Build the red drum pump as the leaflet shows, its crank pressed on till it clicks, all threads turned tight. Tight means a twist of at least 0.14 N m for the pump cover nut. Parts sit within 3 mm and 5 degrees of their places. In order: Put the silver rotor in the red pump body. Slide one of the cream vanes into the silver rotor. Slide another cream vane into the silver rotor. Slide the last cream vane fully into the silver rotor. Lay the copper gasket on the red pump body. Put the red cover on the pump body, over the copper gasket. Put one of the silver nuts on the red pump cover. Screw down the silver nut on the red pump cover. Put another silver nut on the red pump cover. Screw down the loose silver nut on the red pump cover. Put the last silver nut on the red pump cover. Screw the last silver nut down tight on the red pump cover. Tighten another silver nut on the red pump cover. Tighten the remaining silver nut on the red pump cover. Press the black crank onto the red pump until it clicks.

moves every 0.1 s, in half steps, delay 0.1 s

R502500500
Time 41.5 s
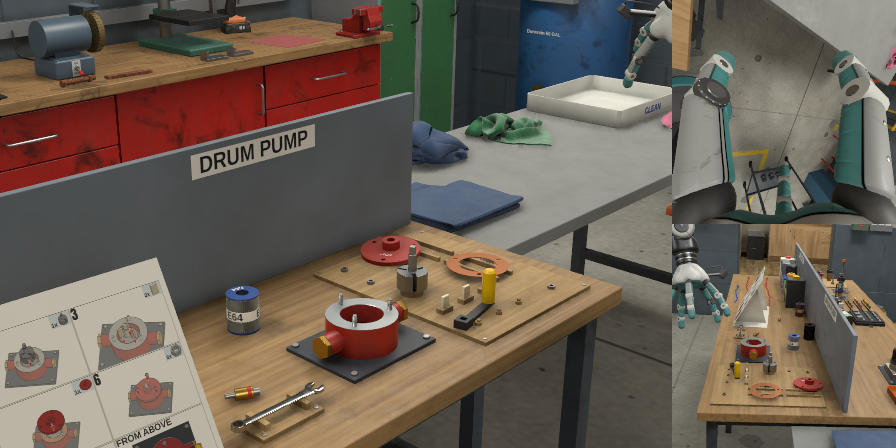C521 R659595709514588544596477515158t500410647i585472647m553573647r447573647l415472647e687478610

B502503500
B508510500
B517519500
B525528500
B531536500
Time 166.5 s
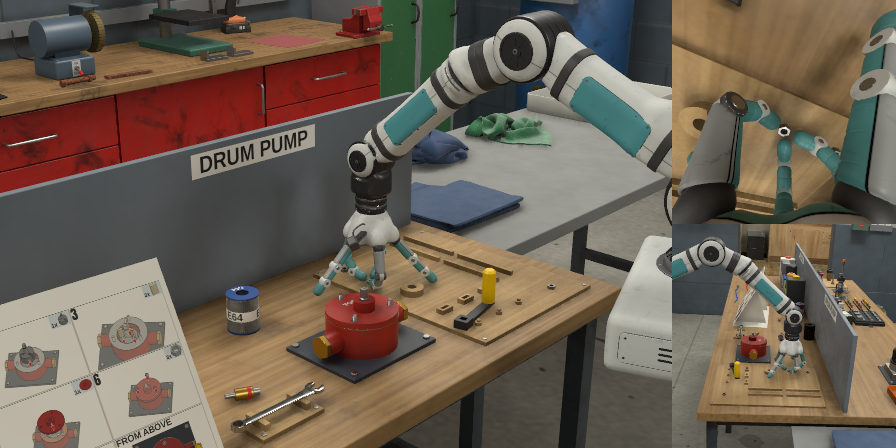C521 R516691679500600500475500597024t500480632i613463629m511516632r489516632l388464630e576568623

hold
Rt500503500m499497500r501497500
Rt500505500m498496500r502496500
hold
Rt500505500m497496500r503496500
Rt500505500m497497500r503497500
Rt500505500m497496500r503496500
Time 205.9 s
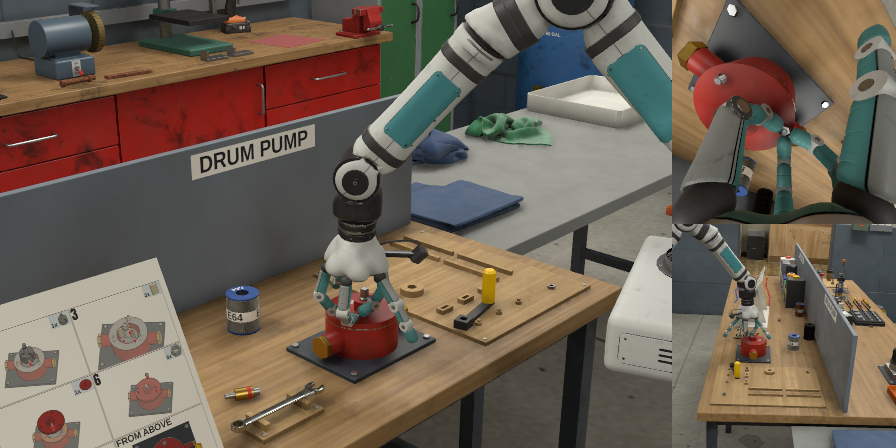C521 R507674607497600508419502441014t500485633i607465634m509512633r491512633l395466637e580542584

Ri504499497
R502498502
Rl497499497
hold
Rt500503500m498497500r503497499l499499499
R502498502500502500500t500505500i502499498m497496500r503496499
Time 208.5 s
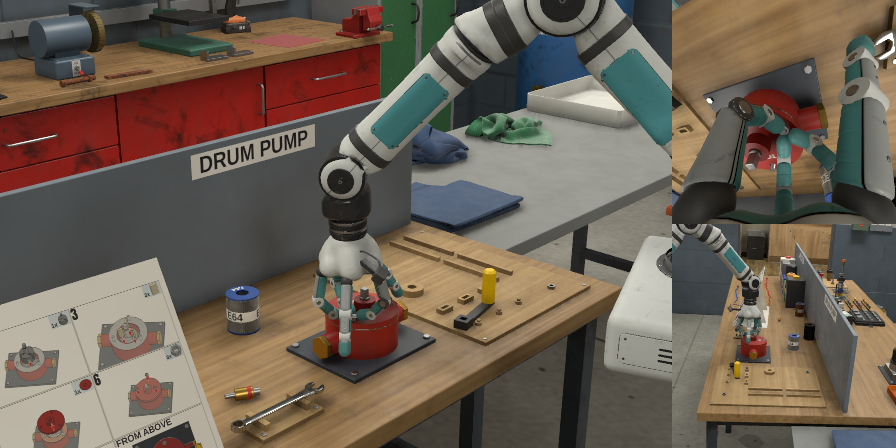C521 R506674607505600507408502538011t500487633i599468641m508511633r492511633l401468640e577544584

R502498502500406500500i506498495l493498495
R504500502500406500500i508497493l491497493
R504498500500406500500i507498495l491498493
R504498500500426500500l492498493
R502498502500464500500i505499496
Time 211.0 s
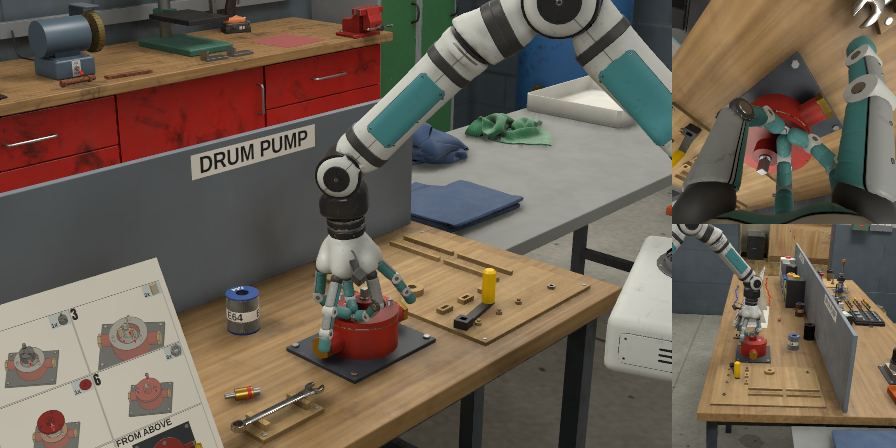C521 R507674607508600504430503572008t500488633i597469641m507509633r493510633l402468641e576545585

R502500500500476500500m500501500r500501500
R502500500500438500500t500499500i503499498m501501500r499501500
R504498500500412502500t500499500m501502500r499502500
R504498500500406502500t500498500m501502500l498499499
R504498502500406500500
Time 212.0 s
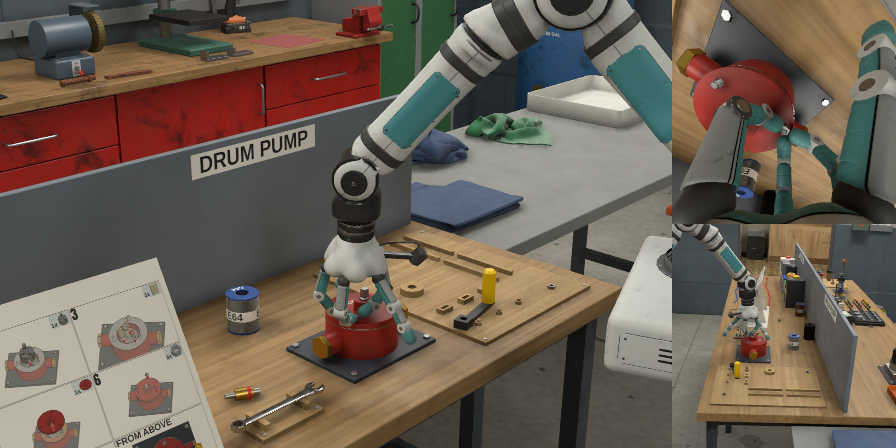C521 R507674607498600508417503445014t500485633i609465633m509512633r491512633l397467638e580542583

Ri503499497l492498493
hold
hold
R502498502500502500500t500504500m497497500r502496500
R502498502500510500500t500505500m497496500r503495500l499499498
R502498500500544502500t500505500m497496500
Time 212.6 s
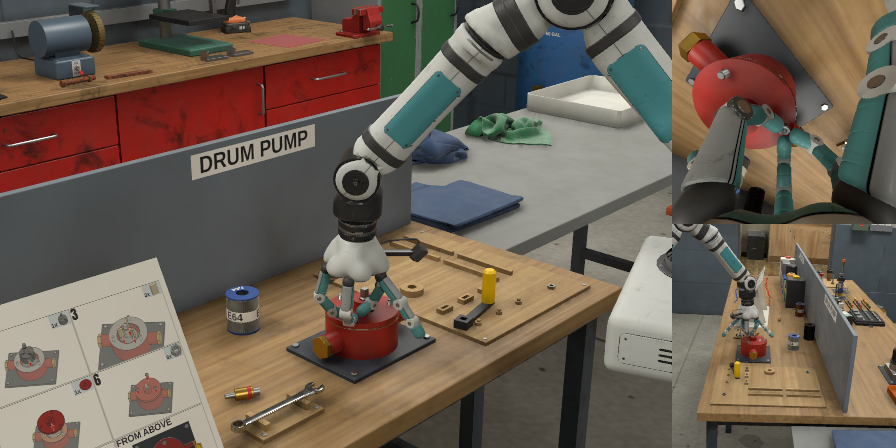C521 R506674607497600508421503438012t500486633i612464629m508511633r491512633l389464631e580542584

R502498500500578502500t500500499m500499499r504495499
R502502500500592500500t500504497i499500501m497497497r502498497l498499498
R502502500500594500500t500505495i497501503m497497496r502497496l499500499
R502500500498596500500t500506495i495501504m497497497l501500500
R502500500498596500500t500506495i494502505r503497496l502501502
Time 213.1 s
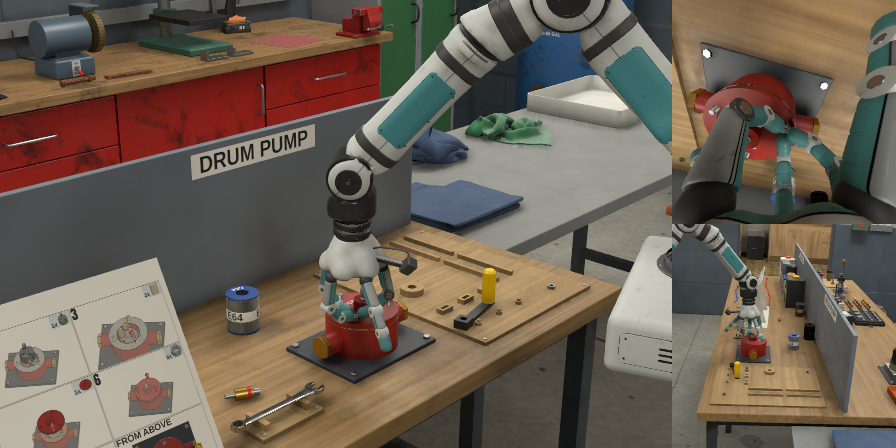C521 R506674607502600509400502501008t500487634i612464630m507509633r493509634l391464633e578543584

R502500500500596500500t500507495i494502505m497496496r503496496l502501502
R502500500500588500500i494502505m497495496l502501501
R500500500500554500500t500508495i494502505r504495496l502501502
Rt500508494i494502504m497494495r504494495l503501502
Ri494502504l506502504
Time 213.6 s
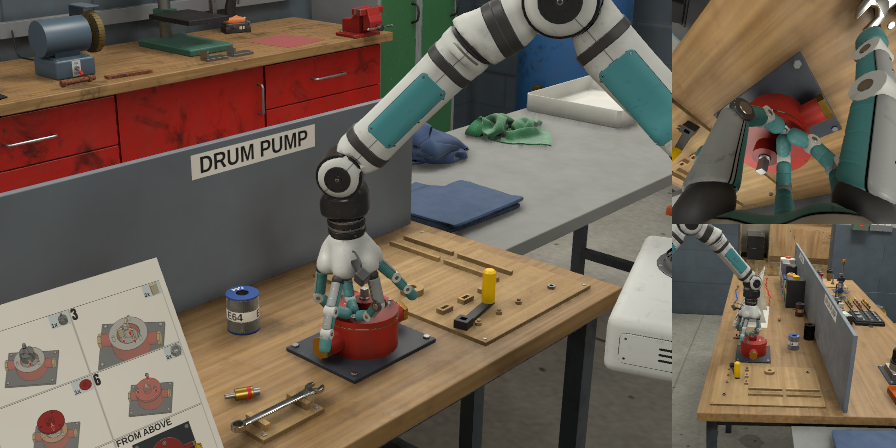C521 R507674607508600504429503571008t500488633i603466637m507510633r493509633l396466637e576545585

Ri494502504
Rt500506495m497495496r503495496l503501502
Rt500502499i501500500m499498499r501498499l498499499
R502500500500490502500t500499500i503499498m500501500r500501500l496499497
R502500500500456502500m501501500
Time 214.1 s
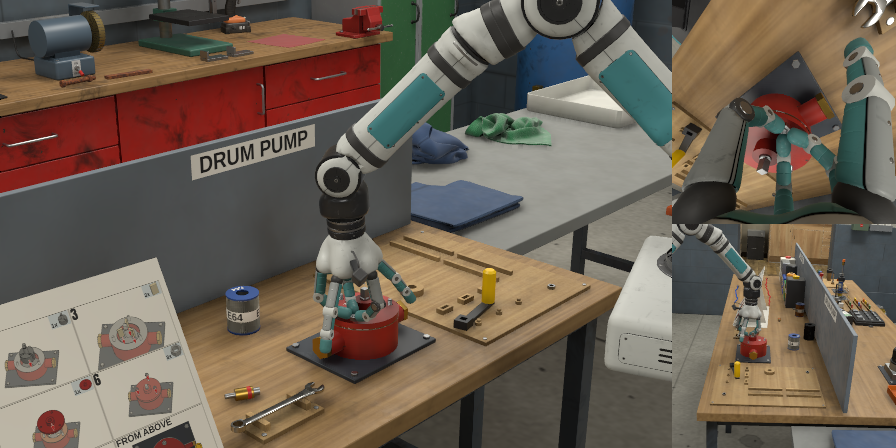C521 R507674607508600504430503571008t500487633i597469642m507510633r493509633l401468640e576545585

R502500500500422500500t500499500i502499498r499502500
R502498500500408500500t500498500m501502500
R504498500500406500500t500498500r499502500l498499499
R504498502500406500500t500498500l496498497
R504498502500406500500t500499500i506498496l495498496
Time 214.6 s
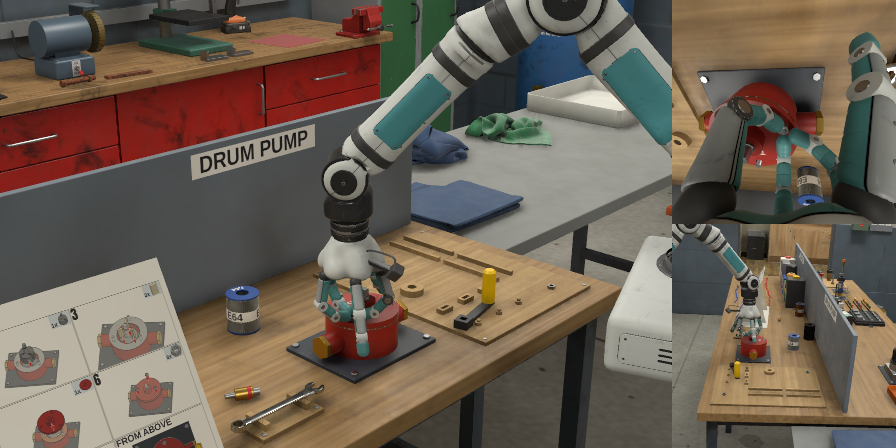C521 R506674607503600508401502512012t500485633i600467639m508511633r492511633l402468641e578543584

R504498502500406500500t500500499i509497493l490497492
R504498500500412500500i510497492l490497492
R502498500500446500500t500501500i507498494l492497493
R502498500500482500500t500501500i505499496r500500499l495498495
hold
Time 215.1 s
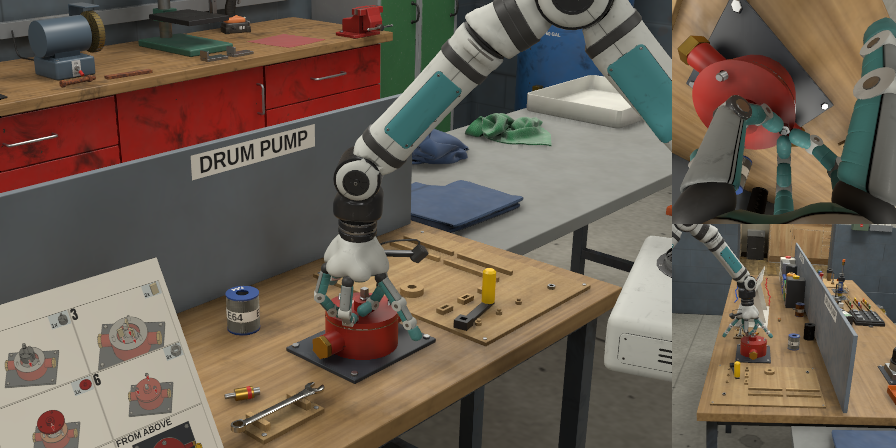C521 R507674607497600508420503441014t500485632i609464633m508512633r491512633l391465633e580541584

Rl496499496
Rt500502500m499498500r501498500l496499496
R502498502500502500500t500505500m497496500r503496500
R502498502500510500500t500505500m497496500
R502498502500544500500t500501500m497495500r503496500
R502500500500578500500t500502498m498498498r501499499
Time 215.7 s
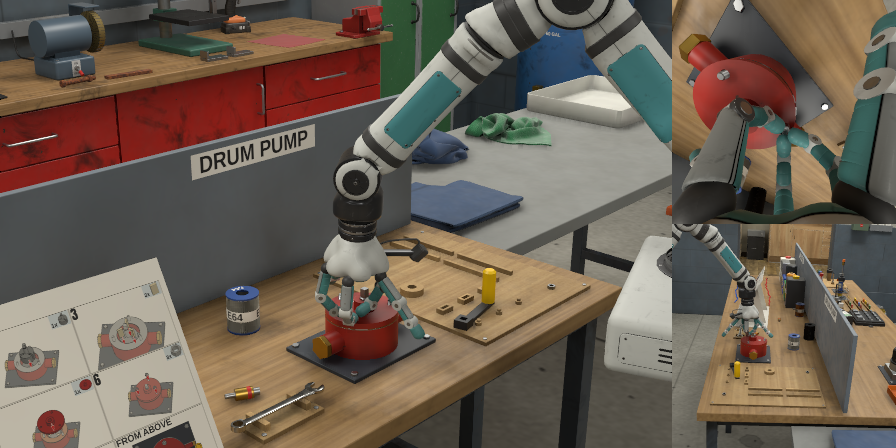C521 R507674607497600508420503441009t500488634i613464629m508510634r493510633l391465632e580541584

R502502500500592500500t500505496i498500502m496496496r502497497l498499498
R502502502500594500500t500508494i494502505m495495494r503496495l501500501
R502500502500596500500t500509494r504495495l505501504
R502500502500596502500i494502505l506502505
R502500502500594502500i494502505l506502505
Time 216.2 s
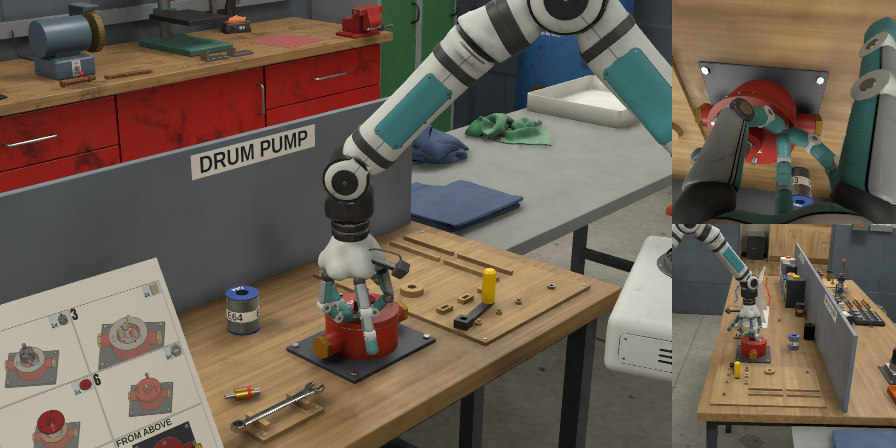C521 R507674607505600508402503519008t500488633i608465634m508509634r493509633l392465634e577544584

R502500502500588500500i494502505l505502504
R502500502500554500500i494502504m494494494
R502500502500518500500i494502504r503494495
hold
Ri494502503l501500501
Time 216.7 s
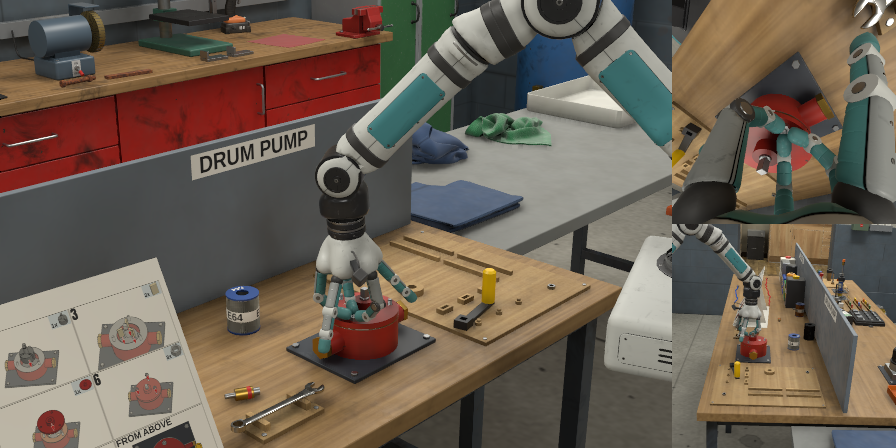C521 R507674607508600504430503571008t500488633i600468640m508510634r493510633l399467639e576545585

Rt500506495i496501502m496496495r503495496
Rt500502499i501500500m498498499r501498499l499500500
R502500502500490502500t500499500i504499498m500501500r500501500
R502500502500456502500
R502500500500422500500t500499500m501501500r499502500
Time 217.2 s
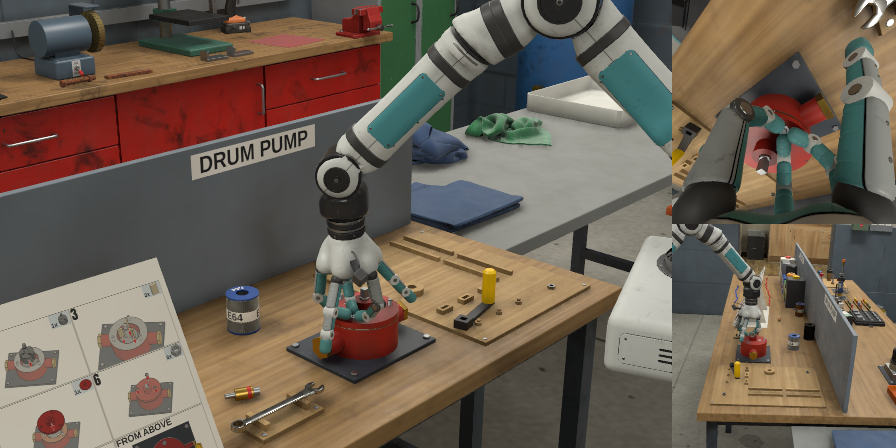C521 R507674607507600504428502570008t500487634i598469641m507510634r493509633l400467640e576545585

R502500500500408500500t500498500m501501500
R504498500500406500500t500497500m502502500r498502500
R504498502500406500500
R504498500500406500500t500499500i505498496m501501500r499501500l495498496
R502498500500406500500t500501499i510497493m500500499l492497493
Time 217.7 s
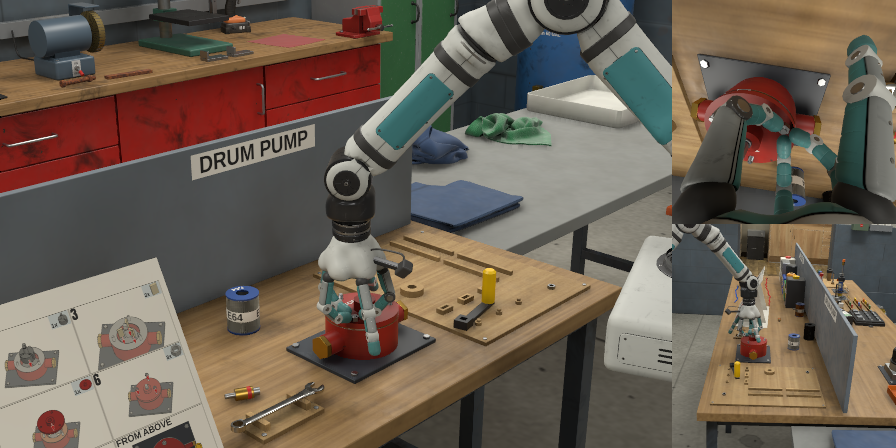C521 R506674607502600508400502494014t500484633i599468641m509512634r491512633l400468640e578543584

R502498502500412500500i511496492m499500499l493498495
R504498502500446500500i509497493r500500499l494498495
R504498500500482500500i505498495l490497492
R502498500
Ri502499498
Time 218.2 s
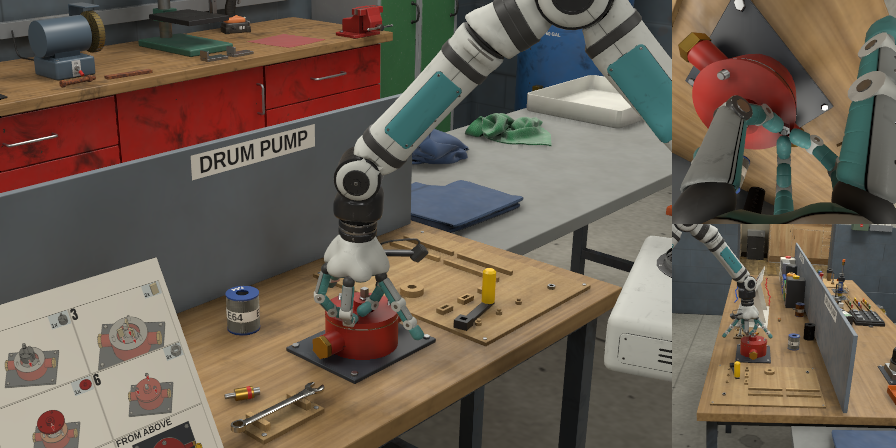C521 R507674607497600508421503438014t500485633i611464631m509512633r491512633l393465634e580542584

Rt500502500m499498500r501499500
R502498502500502500500t500505500m497496500r503496500
R502498502500510500500m497496500
R502498502500544500500t500505500m497496500r503496500
R502500500500578500500t500501499m499499498r500500499
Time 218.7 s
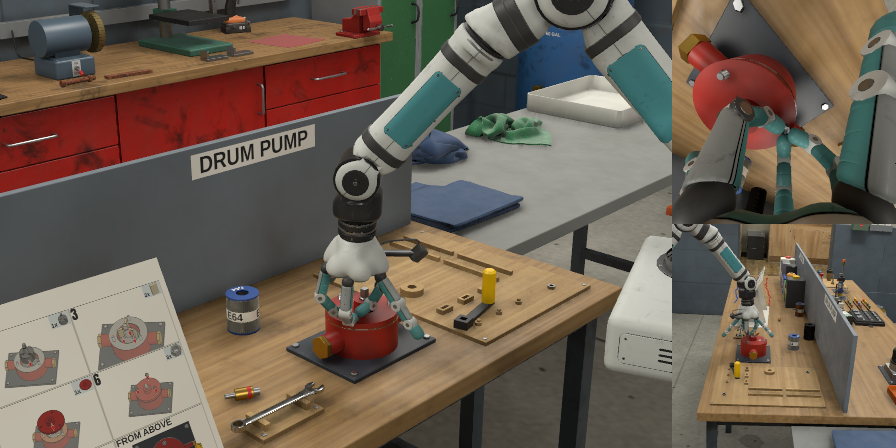C521 R506674607497600508419503441009t500488633i612464630m508510634r493510633l388464630e580542584

R502502500500592500500t500503497i499500500m497497496r502498497l501500501
R502502502500594500500t500505495i497501503m497496495r503497496l505502504
R502500502500594502500t500504497i496501504m497496497l506502505
R502500502500594502500t500505497i497501503l506502505
R500498502500594500500t500505496i497501503m496496496l506502505
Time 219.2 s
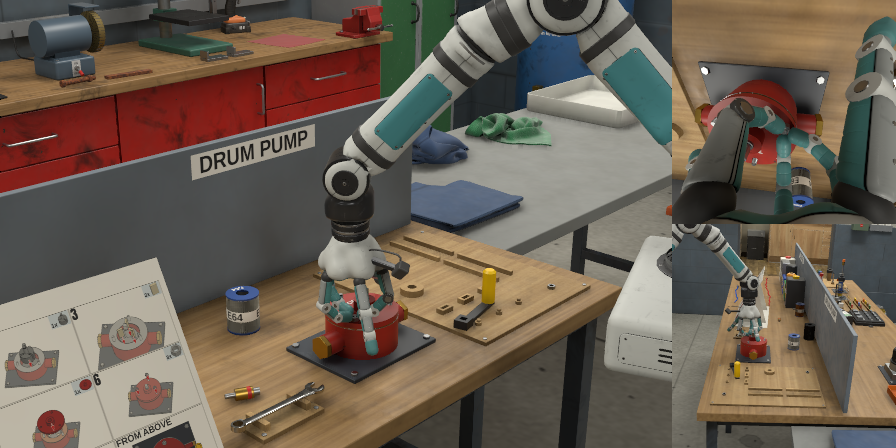C521 R507674607504600508402502519009t500488633i609464633m508510633r493510633l392465633e578543584

R500498502500588500500t500506496i496501503m496495496r503496497l506502505
R500500500500554500500i496501503r504496496l506502504
R502500500498518500500t500507495i496501503r504495496l506502504
Ri495502504m496494495r504495495l506502504
R502500500500500502500t500508494i495502504r504494495l507502504
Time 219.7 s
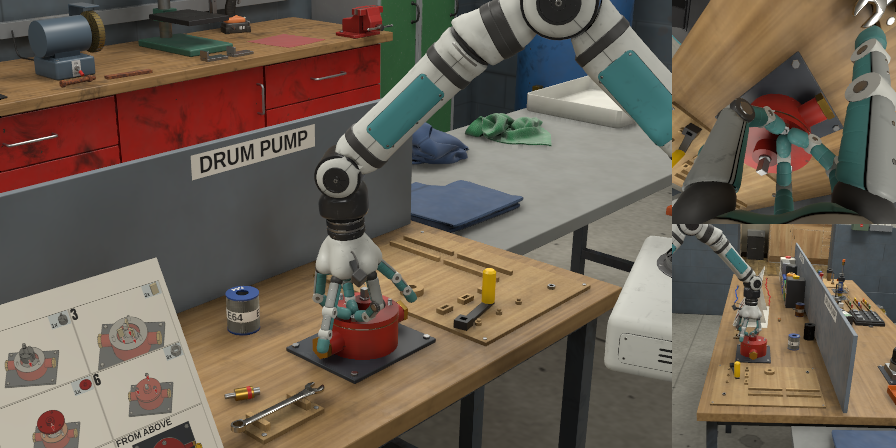C521 R507674607508600504430503572008t500488633i604466637m507510633r493510633l400468639e576545585

hold
Ri499500501l504501502
Rt500506496m497495497r503496497
R502500500500498500500t500502499m499498499r501498499l499500500
R502500500500490500500t500499500m500501500r500501500l498499499
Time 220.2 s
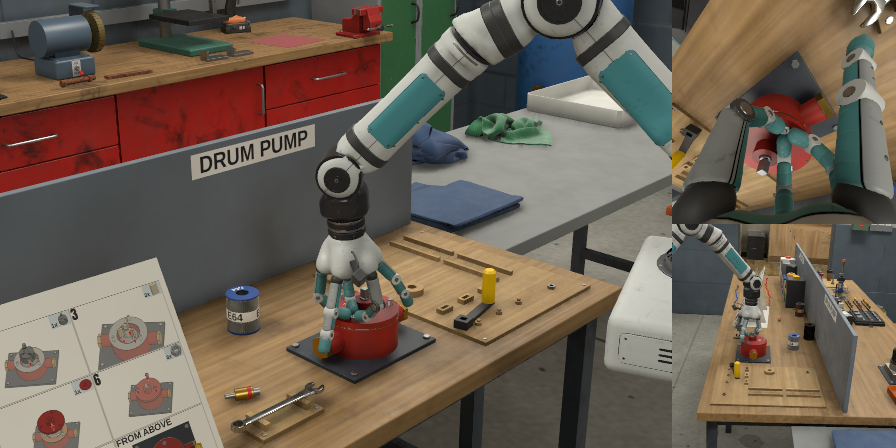C521 R507674607508600504431502572008t500488633i599468641m507510633r493510633l407470643e576545585

R502500500500456500500m501501500
R502500500500422500500t500498500r499501500
R502498500500406500500m501501500r499502500
R504498502500404500500t500498500m501501500
R504498502500406500500m501501500
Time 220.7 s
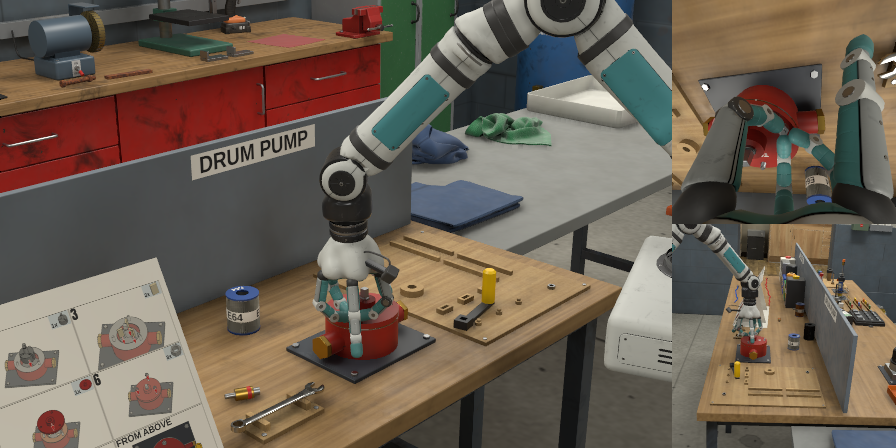C521 R506675607504600508402503520012t500486633i598468641m508511633r492511633l405469642e577544584

R502498502498406500500i505499496l495499497
R504498500500406500500i509498493l489497493
R504498500500412502500i507498495l488496491
R504498500500446500500i513496490l490496492
R502498502500482500500m500500499l492497493
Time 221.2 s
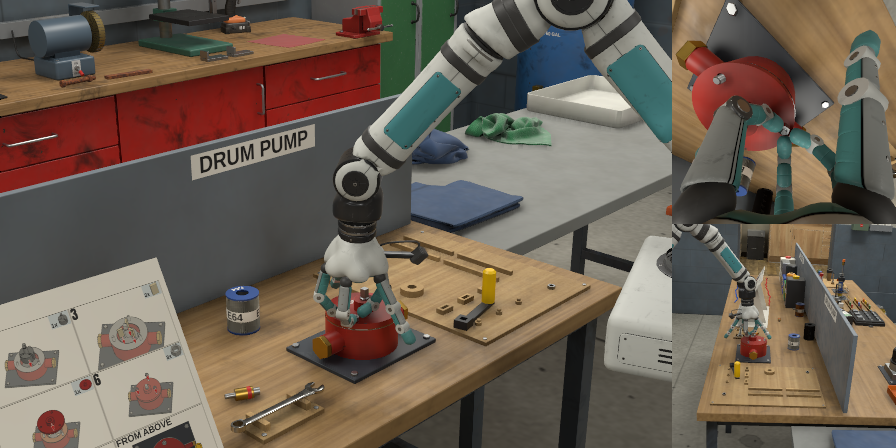C521 R506675607497600508420502441014t500485633i603467638m509512633r492512633l395466636e580542584

Ri507498494
Rt500501500
Rt500502500i503499497m499498500r501498500l498500498
R502498502500502500500t500506500m497496500r503495500
R502498502500510500500l499500499
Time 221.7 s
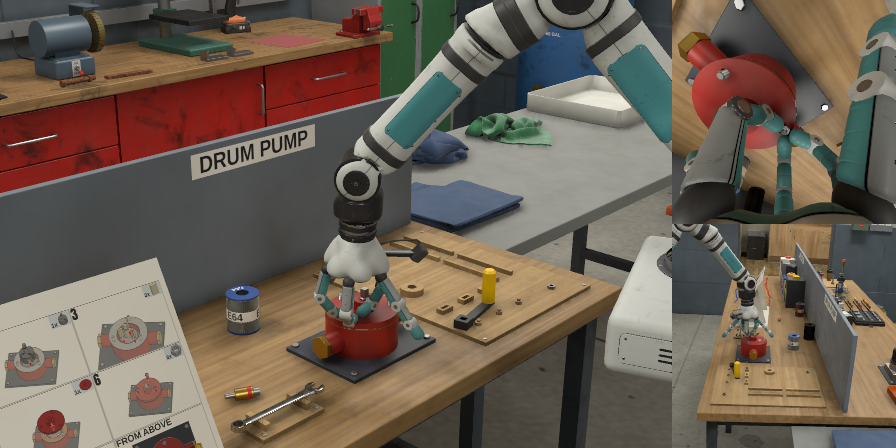C521 R506675607497600508421503438012t500486633i611464631m509511633r492512633l388464630e580542584

R502498500500542500500m497496500r503495500
R500500500500576500500t500502497m498499498r501498497
R500502500500592500500t500504495i500499500m497497496r502496495l504501503
R502502500500596500500t500505495i498500501m497498496r502497496l505502505
R502500500500596500500i497501502l506502505
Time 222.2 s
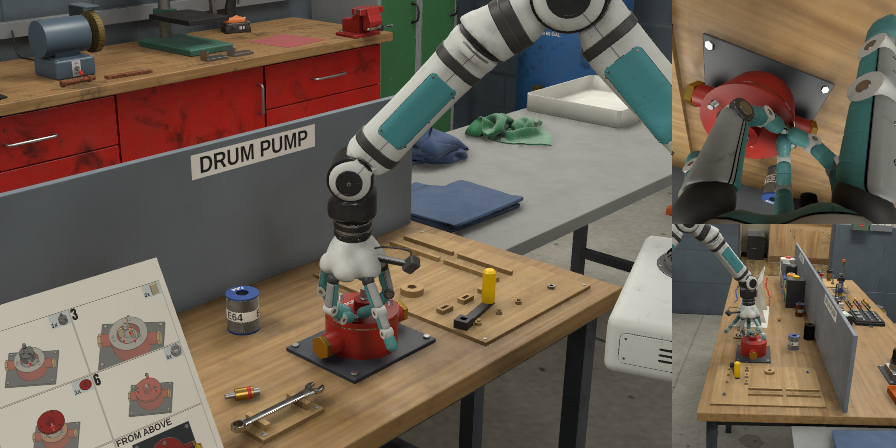C521 R506674607502600509400503492008t500487633i610464631m507509633r493509633l389464631e578543583

R502500502500596502500t500506496i497501503r503497497l506502505
R500500502500596502500i494502505m497497497l506502505
R500498502498588500500t500507495i494502505r504496496l506502505
R500498500498554500500i494502505m497496496l506502504
Rt500508494i495502504m496495496r504495495l505501503
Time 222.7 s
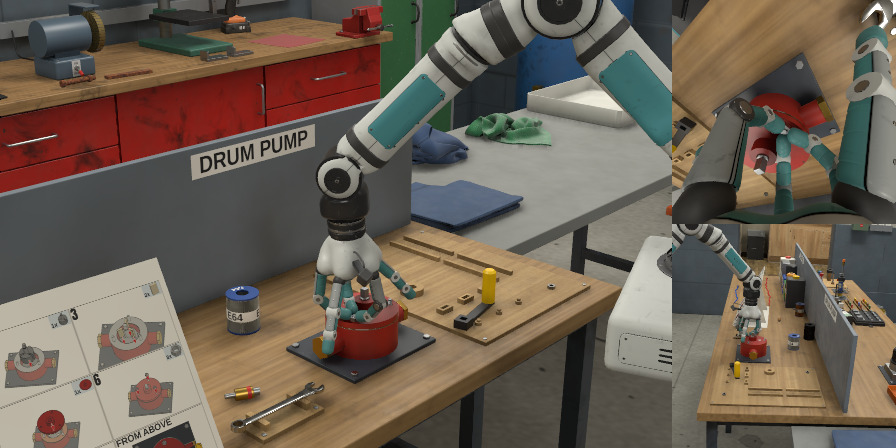C521 R507674607508600504428503569008t500487633i604466637m507510633r493509633l397467638e576545585

Ri496502503r505494495l504501503
Ri499501501l506502503
Rt500506496m497496497r503496496l505502503
Rt500502499i501499499m499499499r501499499l501500500
R502500500500490502500t500499500m501500500r500501500l496498497
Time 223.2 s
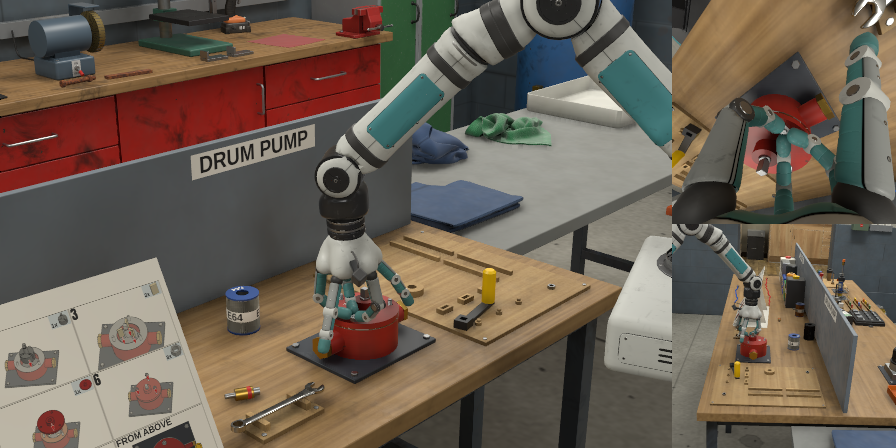C521 R507674607508600504430503571008t500488633i601468639m507509633r493510633l406469643e576545585

R502500500500456502500m501501500
R502500500500422500500t500498500r500501500l497499498
R502498502500408500500t500498500m501502500r499502500
R504498502500406500500t500498500
R504498500500406500500
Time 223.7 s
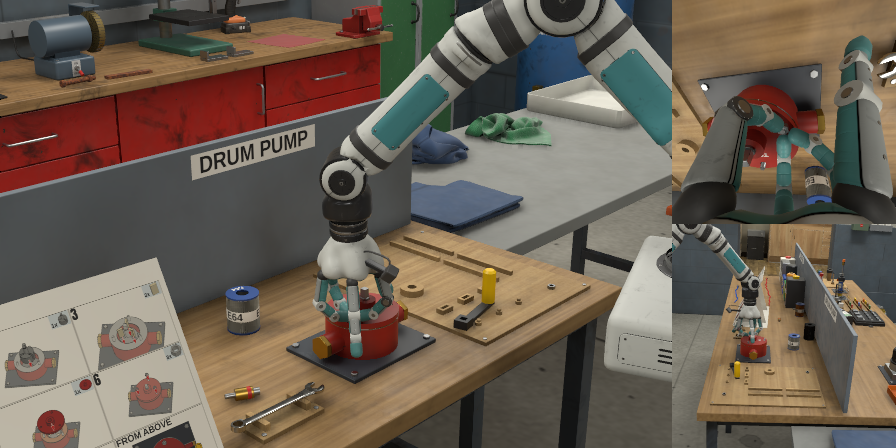C521 R506675607504600507402503521012t500485633i598468642m508511633r492511633l401468640e577544584

R504498500500406500500i508498494l494498496
R504498502500406500500t500501500i507498495l490497493
R502498502500412502500i513496490l490497492
R502498500500446502500r500500499l492498493
R502498500500482500500i506498495
